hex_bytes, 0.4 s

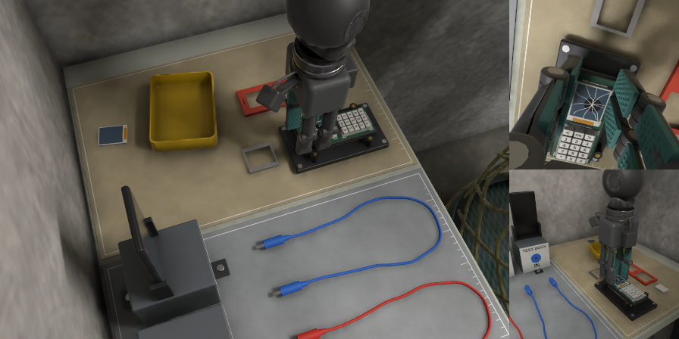R 74 607 406, 0 100 0, -31 0 95, 33. Base. Camera 656, -1 87 49, 100 1 0

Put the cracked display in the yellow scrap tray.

80080180680E803801C19800800800
